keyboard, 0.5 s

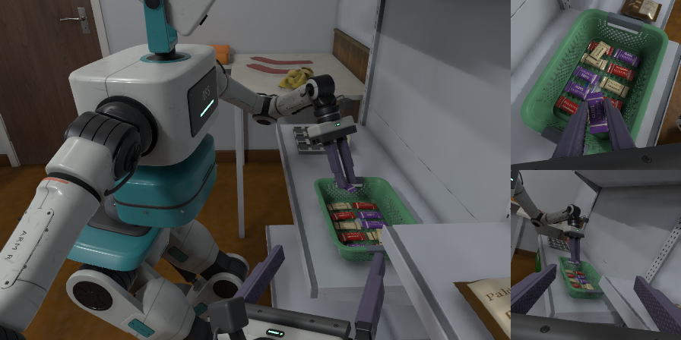R 90 338 346, 45 7 89, 87 -27 -41, 128. L 240 490 796, 28 86 -44, -82 -2 -57, 27. Base. Camera 589, 0 50 87, 100 1 0

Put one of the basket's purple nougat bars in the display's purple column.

L> d4 r12 w64 k1 q21 j1 x5
